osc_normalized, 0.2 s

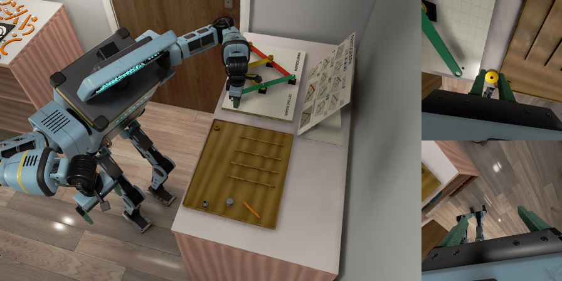R 394 -338 236, 0 0 -100, 0 -100 0, 110. L 404 360 107, 0 0 -100, 42 -91 0, 27. Base. Camera 994 -493 1239, -39 45 -80, 78 62 -4

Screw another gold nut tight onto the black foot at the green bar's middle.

[0.000, 0.000, 0.000, 0.000, 0.000, 0.000, -1.00, 0.013, 0.276, 0.001, -0.005, 0.003, 0.220, 0.61, 0.000, 0.000, 0.000]
